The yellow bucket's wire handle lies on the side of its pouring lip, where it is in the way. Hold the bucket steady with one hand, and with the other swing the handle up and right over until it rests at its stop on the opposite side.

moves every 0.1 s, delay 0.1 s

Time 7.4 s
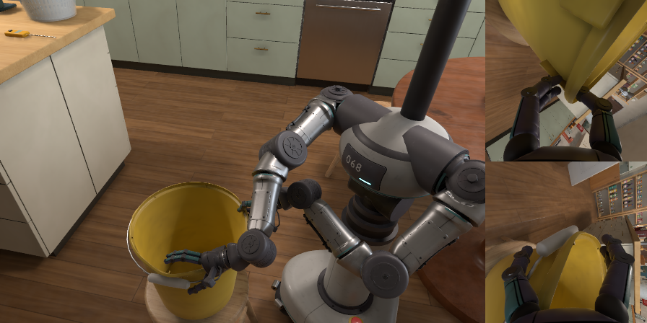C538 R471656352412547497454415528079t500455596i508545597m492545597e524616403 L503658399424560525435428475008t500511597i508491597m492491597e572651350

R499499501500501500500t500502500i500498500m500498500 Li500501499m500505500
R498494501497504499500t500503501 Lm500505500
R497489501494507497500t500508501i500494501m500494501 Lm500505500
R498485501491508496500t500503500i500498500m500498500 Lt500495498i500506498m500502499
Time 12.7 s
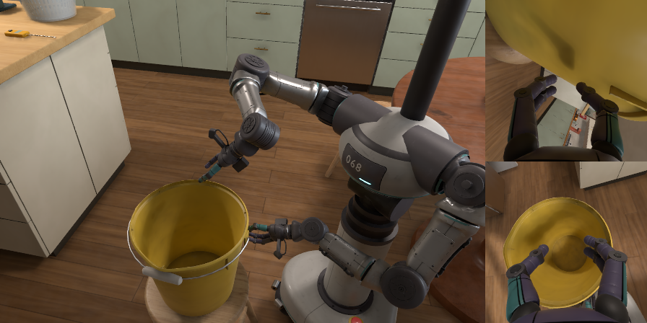C538 R481629399432573510525511596046t500471596i508528597m492528597e505592450 L510677400410536523461409488024t500519597i508483597m492483597e588662351

R500501484514490502500t500488500i500512500m500512500 L515453505502501492500
R500501483514490503500t500488500i500512500m500512500 L504450501502501492500t500503500i500495500m500495500
R500501483514490503500t500489500i500512500m500512500 L498449498502500492500t500502500i500497500m500497500e473479496
R500501483514490503500t500490500i500510500m500510500 L500449495502500491500t500504500i500495500m500496500e474478497
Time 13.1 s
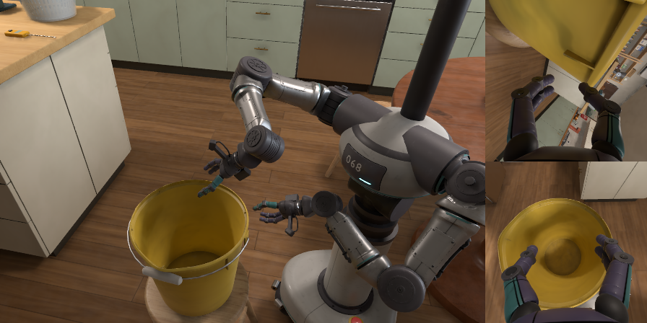C538 R481630392427567514510491599074t500457596i508542597m492542597e506591441 L513656401415546525450415486030t500521596i508480597m492480597e579655346

R501501484514490503500i500507500m500507500 L499466494502500493500t500501500i500498500m500499500
R501501484514489503500t500496500 L493495496i500499500m500499500
R500501483514489503500i500501500m500501500 L486515498t500498500i500502500m500501500
R500501483514490503500 L482522499
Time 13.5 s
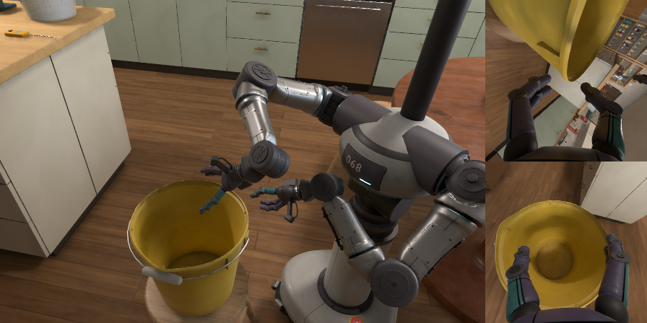C538 R481630385422561515496471596083t500450596i508550597m492550597e509590432 L510651399418551526445418484033t500522596i508478597m492478597e575651346

R500502484514490503500 L482519499t500497500i500504500m500503500
R501502484514490502500 L485513499t500495498i500504499m500504499
R501502484514490502500 L490508499t500498500i500502500m500502500
R500503484514490503500 L495504500t500496500i500504500m500504500
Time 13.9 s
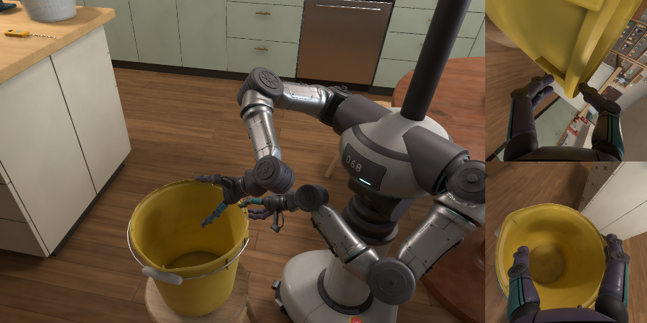C538 R481631378418555516484451586083t500450596i508549597m492549597e512591424 L504657398418551526445418484025t500518596i508482597m492482597e575652347

R500503484514490503500 Lt500496500i500505500m500504500
R500503484514489503500 Lt500495500m500505500
R500503484514489503500 Lt500495500i500505500m500505500
R500503484514490503500 Lt500495500i500505500m500505500
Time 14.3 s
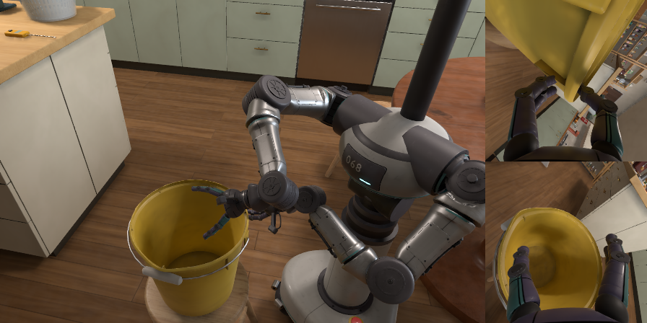C538 R481632371413547513475434570083t500450596i508549597m492549597e515592417 L504658398418550526445418484017t500514596i508486597m492486597e575652348

R501504484514490503500 Lt500495500i500505500m500505500
R501505484514490503500 Lt500495500i500505500m500505500
R500505484514490502500 L500500501t500500499i500501500m500505500
R500505485514490502500 L500500503500499500500m500505500
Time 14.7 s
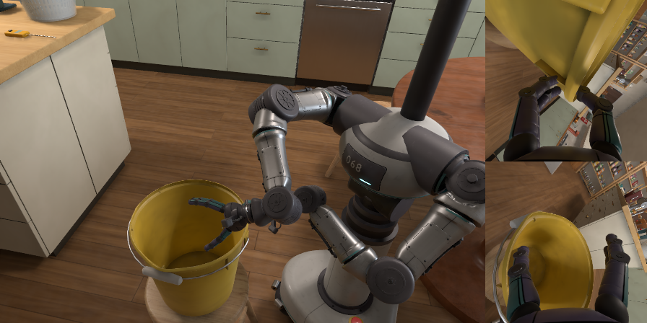C538 R481634364410542510469420551083t500450596i508549597m492549597e519595411 L504658398418551526445418484010t500511597i508488598m492491597e575652348

R500505485514489503500 L501500505500497500500t500500499i500500499m500505500
R500506485514489503500 L503500508500496500500m500505500
R500506485514490503500 L503499510500496500500i500503499m500501499
R501507486514490503500 L503499511500495500500t500491497i500508498m500505497
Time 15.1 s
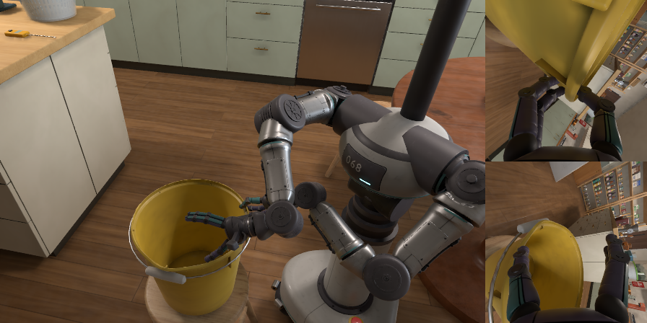C538 R481637358407536504466410528083t500450596i508549597m492549597e522598407 L504658402417551522445418481009t500512596i508489597m492496597e574653351

R501507488512491502500 L503500509500495500500t500486493i500512495m500510494
R500505490509493502500 L503500507500497500500t500484492i500513495m500511494
R500504494506495501500 L502499504500498500500t500484492i500514494
Lt500484491i500515493m500510494
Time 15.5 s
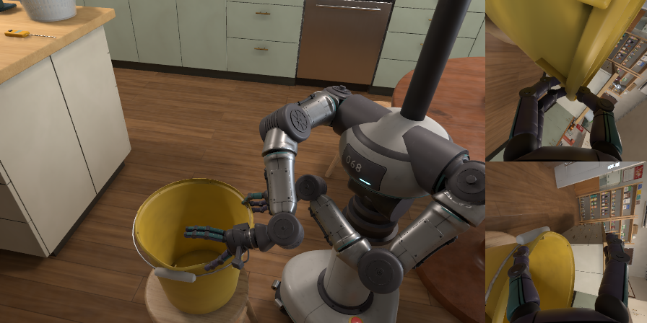C538 R481639353406533498467406511083t500450596i508549597m492549597e524601404 L505658404416551517446419478005t500510595i508490596m492497595e573654355

hold
hold
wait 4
R500506498
R499513495500501501500
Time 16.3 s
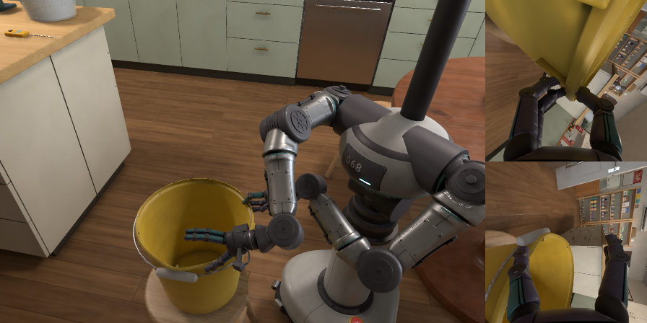C538 R481640353406533498466406510083t500450596i508549597m492549597e524602404 L505658404416552517446419478005t500510595i508490596m492497595e573654355

R497519496
R496522499
R494523500
R493522500
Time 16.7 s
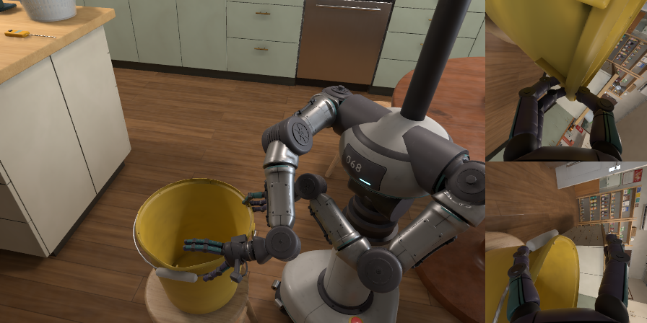C538 R480648352406533499467406511083t500450596i508549597m492549597e525610402 L505658404416552517446419478005t500510595i508490596m492497595e573654355

R490519501
R487515503
R486509504
R486504505
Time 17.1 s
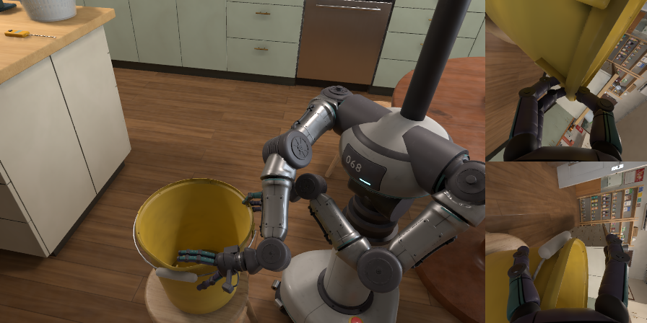C538 R475656353406533499467406511083t500450596i508549597m492549597e526616402 L505658404416552517446419478005t500510595i508490596m492497595e573654355

R488500504
R492498503
R496498502
hold
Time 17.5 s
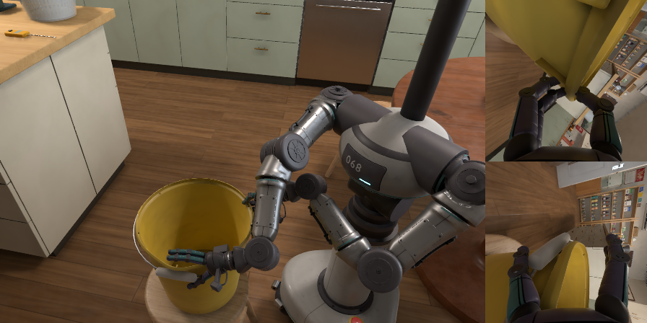C538 R471656354406533499467406511083t500450596i508549597m492549597e524616403 L505658404416552517446419478005t500510595i508490596m492497595e573654355

hold
hold
R500493501497501496500t500502500i500499500m500499500
R500488501493502493500t500506502i500495501m500495501 Lt500485492i500516492m500510495
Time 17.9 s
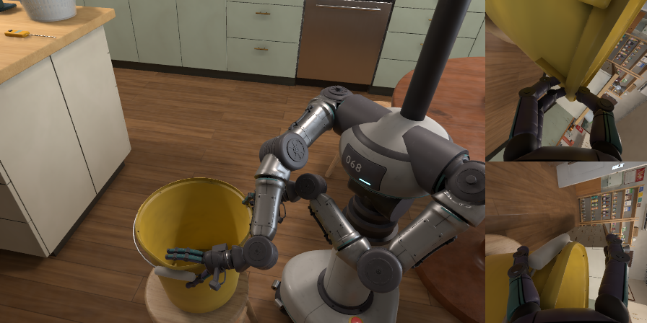C538 R470655354406535499465407512083t500450596i508549597m492549597e524615403 L505658404416552517446419478005t500510595i508490596m492497595e573654355

R499485502490504492500t500513504i500490503m500490503
R498485503488506491500t500513504i500490503m500490503
R498485504487507491500t500518503i500487503m500487503
R499485505487507491500t500511502i500492502m500492502
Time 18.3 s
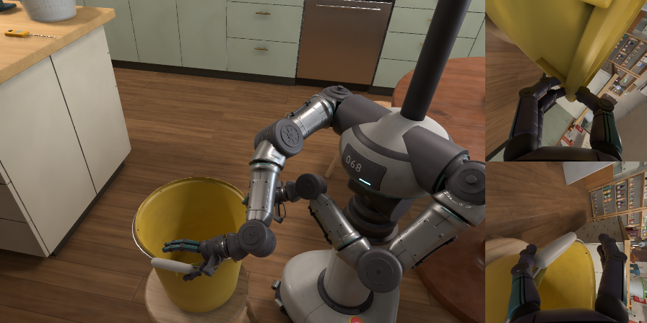C538 R470649356411546499456416530065t500463600i508539600m492539600e520608406 L505658404416552517446419478005t500510595i508491596m492497595e573654355

R500485507487508491500t500511501i500493501m500493501
R501485509487509492500t500503500i500498500m500498500
R502486511487509493500t500505500i500497500m500497500
R502487512488510493500t500499500i500501500m500501500 Lt500484492i500514494
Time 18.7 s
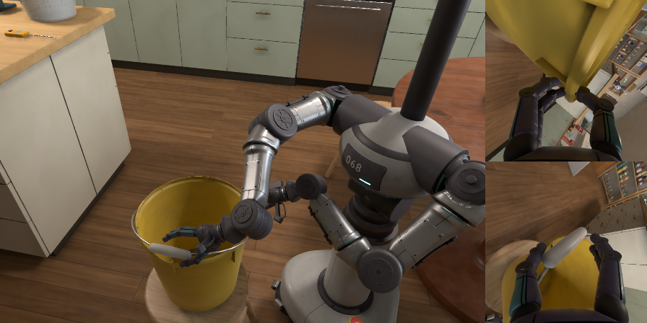C538 R470643359418557500451429551051t500470601i508533601m492533601e517602411 L505658404416552517446419478005t500510595i508491595m492497595e573654355

R503487512488511493500t500503500i500499500m500499500
R504487511488511494500t500499500i500501500m500501500e492492514 L500499500
R504486512488511495500t500503500i500498500m500498500
R504487513489511495500t500505500i500497500m500497500
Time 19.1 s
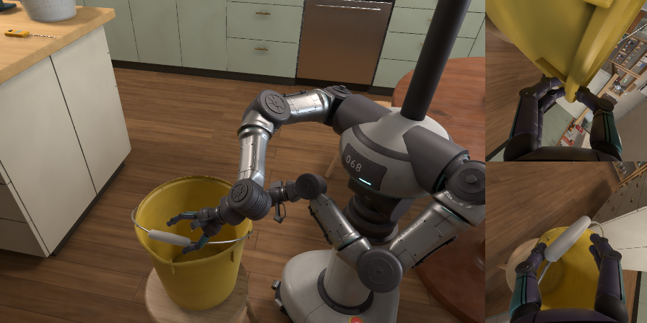C538 R472638364423564502455444570051t500470601i508533601m492533601e513598417 L505657404416552517446419478005t500510595i508491595m492497595e573653355

R503491509493507497500t500508499i500493499m500493499
Rt500493496i500497497m500497497
Rt500494494i500501496m500501496
Rt500493494
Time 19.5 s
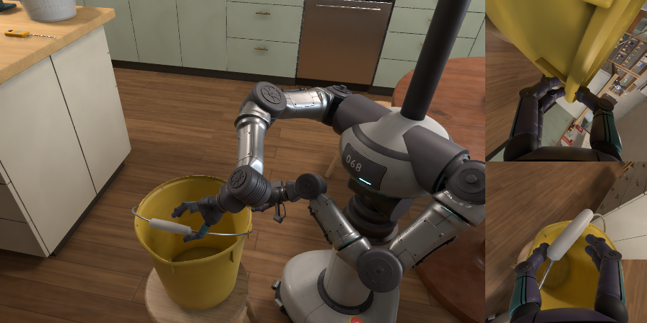C538 R472636366425566503458450576047t500470598i508528599m492528599e512596419 L505657404416552517446419478005t500510595i508492595m492497595e573654355

Rt500498496
hold
hold
R499500499506503498500t500504501i500499500m500499500
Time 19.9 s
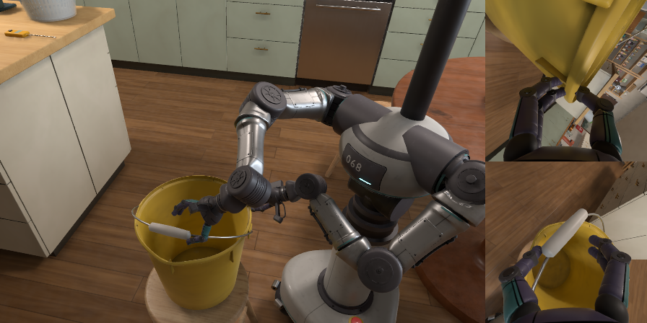C538 R472636366425566503458450576053t500467594i508531597m492531597e512596419 L505657404416552517446419478005t500510595i508492595m492497595e573654355

R499499498512505496500t500509501i500495500m500495500
R500498499511507496500t500516500i500490499m500490499
R501496503507510497500t500515499i500490499m500490499
R501495506501512498500t500516497i500488498m500488498 Lt500483490i500512495
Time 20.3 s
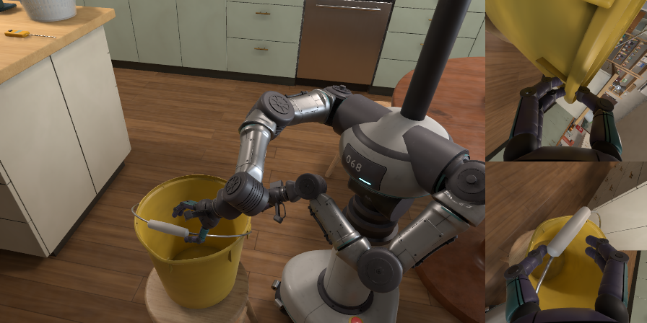C538 R472635367430569520463442572034t500478595i508523596m492523596e517599411 L505657404416551517446419478005t500510595i508492595m492496595e573654355

R500494508496514499500t500497501i500500501m500500501
R500492512492515501500t500493502
R501491515490515503500t500489503
R502490518488513503500t500493501i500502500m500502500
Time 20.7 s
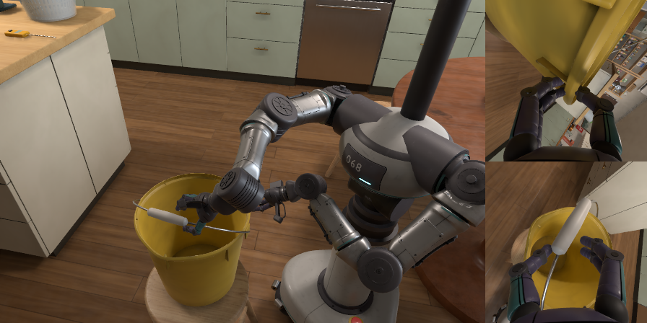C538 R472632371435570527480449584036t500475596i508523597m492522597e516597413 L505657404416551517446419478005t500510595i508493595m492496595e573653355

R503489519487512503500t500499500i500499500m500499500 Li500510496
R504489518487512503500t500508499i500495499m500495499
R506491516487512503500t500515497i500491498m500491498 Lt500488494i500505499m500507498
R506493515487511503500t500520495i500487497m500487497
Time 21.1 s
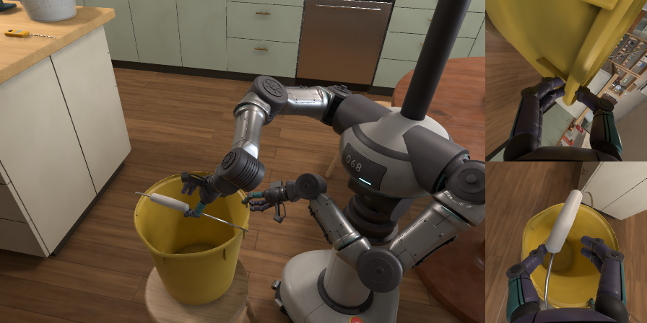C538 R474628379436573525498466594030t500478596i508519596m492519596e512592422 L505657404416551517446419478005t500511596i508494595m492496595e573653355

R506494514489509503500t500519494i500487497m500487497
R504496508494505502500t500497501i500503501m500503501 Lm500508497
R501498503498502501500t500493503i500504502 Lt500486492i500505498
Rt500491503i500504502 Lt500486493i500504499
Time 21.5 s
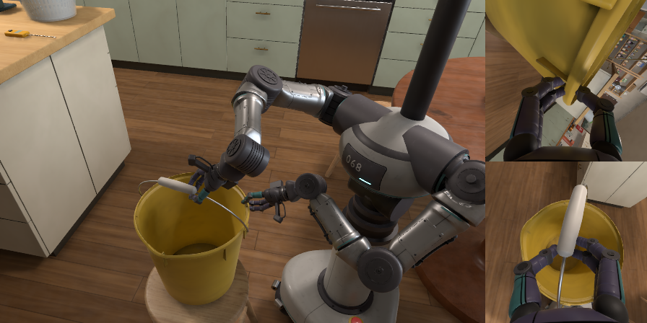C538 R476626382436573523507476597020t500484595i508517596m492514596e510590427 L505657404416551517446419478005t500511596i508493595m492496596e573653355

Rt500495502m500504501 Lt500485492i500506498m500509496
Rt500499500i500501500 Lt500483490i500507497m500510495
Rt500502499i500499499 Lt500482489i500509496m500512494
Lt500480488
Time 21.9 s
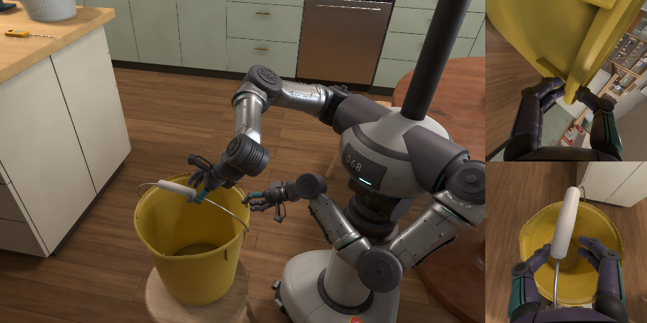C538 R476626382436573523507476597028t500480596i508519597m492518597e510590428 L505657404416551517446419478005t500511595i508493595m492496596e573654355

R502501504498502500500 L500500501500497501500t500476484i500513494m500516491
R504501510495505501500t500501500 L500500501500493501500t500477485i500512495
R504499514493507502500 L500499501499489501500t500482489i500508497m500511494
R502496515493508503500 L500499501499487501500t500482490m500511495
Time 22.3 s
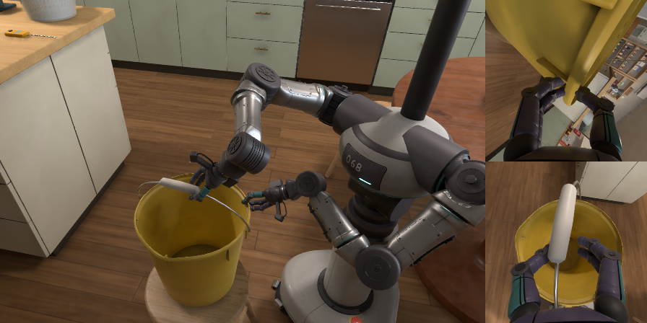C538 R477627386436574522513482597026t500481596i508518596m492518597e509589431 L505657405415552510448419474004t500511595i508494595m492496596e572654358

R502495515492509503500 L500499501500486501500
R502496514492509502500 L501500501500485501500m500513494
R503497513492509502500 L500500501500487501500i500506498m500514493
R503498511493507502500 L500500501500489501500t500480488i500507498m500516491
